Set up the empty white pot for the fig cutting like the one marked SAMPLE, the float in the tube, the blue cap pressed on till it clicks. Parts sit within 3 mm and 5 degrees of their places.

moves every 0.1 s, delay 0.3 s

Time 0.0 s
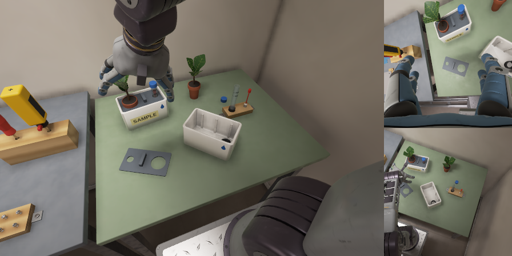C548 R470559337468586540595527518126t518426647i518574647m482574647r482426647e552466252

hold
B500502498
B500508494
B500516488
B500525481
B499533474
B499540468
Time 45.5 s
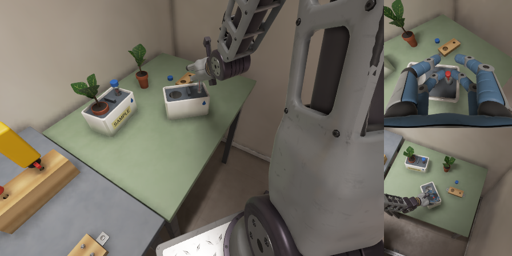C548 R507590403474557577595500532026t518479647i518521647m482512647r482488647e532473305

Rm500505500r500495500
Rm500505500r500495500
hold
hold
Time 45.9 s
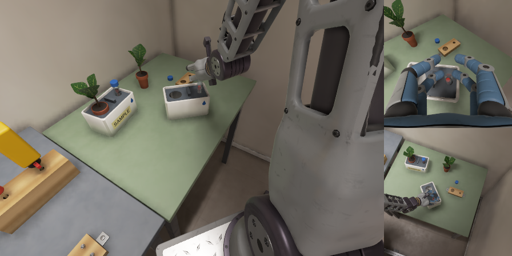C548 R507590403474557577595500532026t518479647i518521647m482516647r482484647e532473305

Rm500501500
hold
hold
R495495506500498500500t500497500i500503500m500503500r500497500
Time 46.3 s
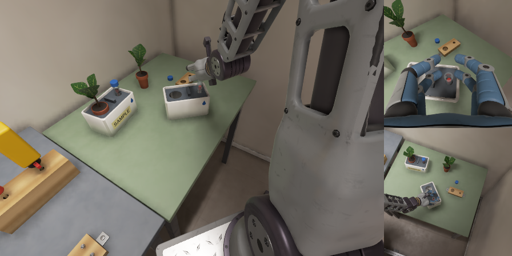C548 R507590403474557577595500532026t518479647i518521647m482521647r482479647e532473305

R489491514499496499500t500494500i500507500m500507500r500493500
R481496528498494499500t500491500i500510500m500510500r500491500
R474506541498492499500
R470513549498491499500r500496500
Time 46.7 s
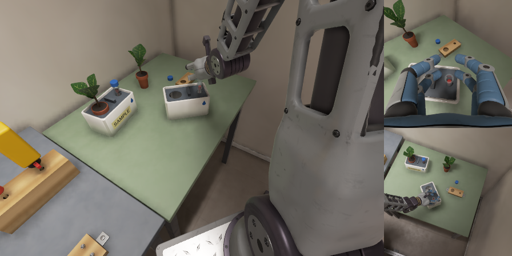C548 R506589405472558577594500534029t518477647i518522647m482522647r482477647e532473305

R469514550498491499500
R470517549498491500500
R470521548499491500500
R472525546499491499500
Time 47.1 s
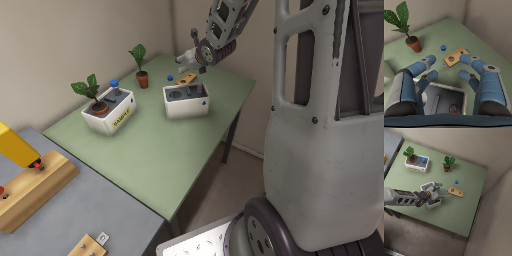C548 R495591421465560572590499544045t518469647i518531647m482531647r482470647e529478315

R473529544499492499500
R476535540499493499500
R478540535499493500500
R482537527499495500500
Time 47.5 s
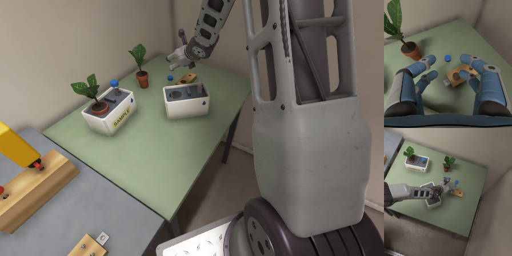C548 R483600440457563565583500555046t518469647i518531647m482531647r482469647e525491333

R487529520500496500500
R493515511
hold
R500500500
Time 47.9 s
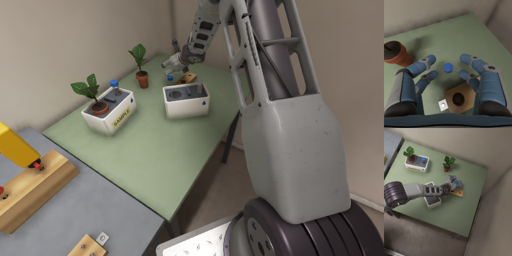C548 R475614452453564560579500562046t518469647i518531647m482531647r482469647e520508347

hold
hold
hold
hold
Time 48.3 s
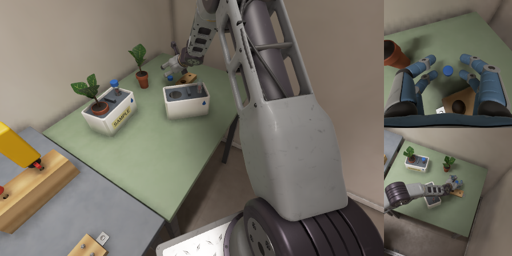C548 R473618455452564560578500563046t518469647i518531647m482531647r482469647e519512350

R498508503
R496517505
R493522508
R493516509500500500500
R495510506
hold
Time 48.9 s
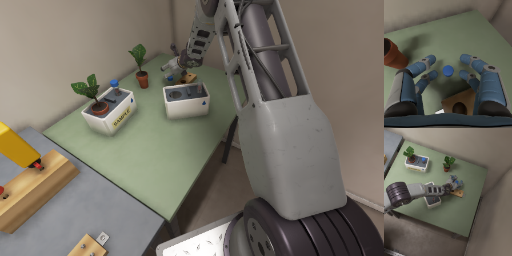C548 R473620455452564560578500563046t518469647i518531647m482531647r482469647e519515352

R500500501
hold
Rt500505500i500495500m500492500r500508500
Rm500494501r500506501
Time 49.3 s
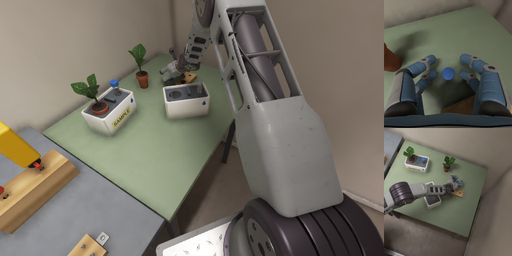C548 R470626458452564560578500563046t518469647i518531647m482531647r482469647e517520355

Rm500494501r500506501
Rt500501500m500493500r500507500
Rm500492500r500508500
Rm500492499r500508499
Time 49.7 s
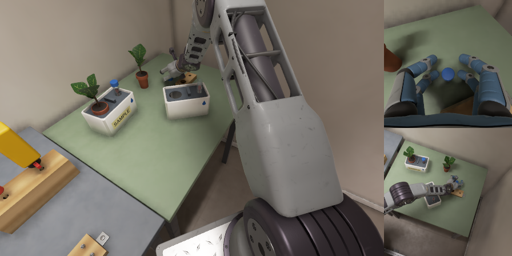C548 R470626458452564560578500563041t518472647i518529647m482528647r482473647e517520355

Rm500492499r500509499
Rm500491498r500509498
hold
hold
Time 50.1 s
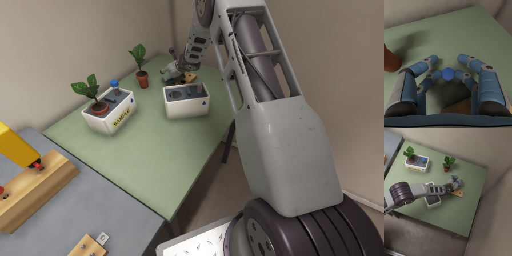C548 R470626458452564560578500563036t518474647i518526647m482521648r482479648e517520355

R501489499
R502476496
R507463489502500501500
R513460480503500502500
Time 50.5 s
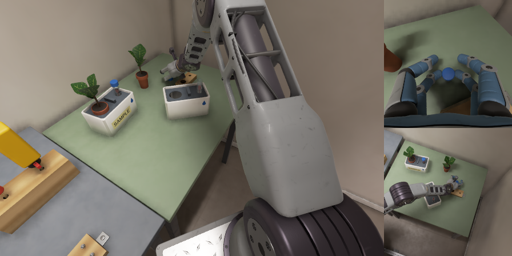C548 R470626458452564560578500563036t518474647i518526647m482521648r482480648e517520355

R517455475504500503500
R518456472504500504500
R520459468504500504500
R523463465505500504500
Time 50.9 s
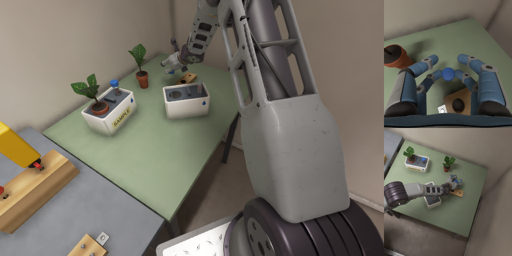C548 R473613454451562561578499563036t518474647i518526647m482521648r482480648e520509348

R526467462506500505500
R527473459506500505500
R529478457506500506500
R529483456507499506500
